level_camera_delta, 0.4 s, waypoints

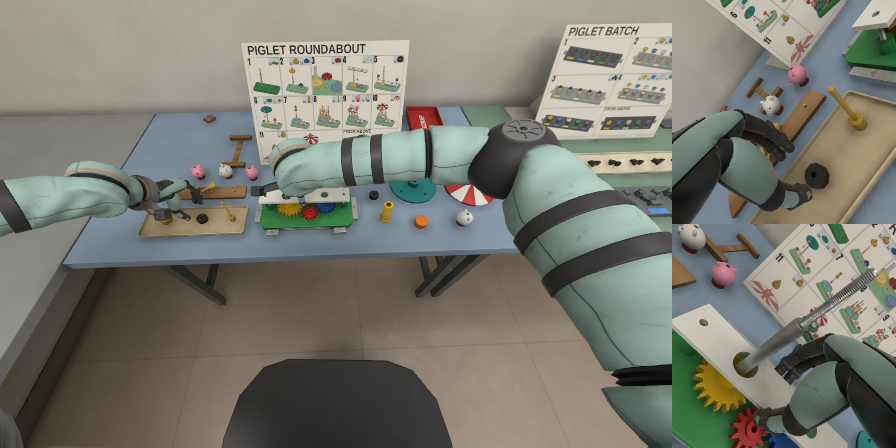R -79 449 377, -1 100 -1, -3 1 100, 35, tips 13 14 105, 20 62 105, 6 62 106. L -347 462 345, 1 100 1, -15 1 -99, 35, tips 12 -15 105, 20 -63 105, 5 -63 105. Base. Head 1 46. Camera 518, 0 84 54, 100 0 0

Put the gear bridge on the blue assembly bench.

R500489501501499500485t500512498i499494499m499492498 L501501500500501500501t500500500i501500500m500500500 B500501500
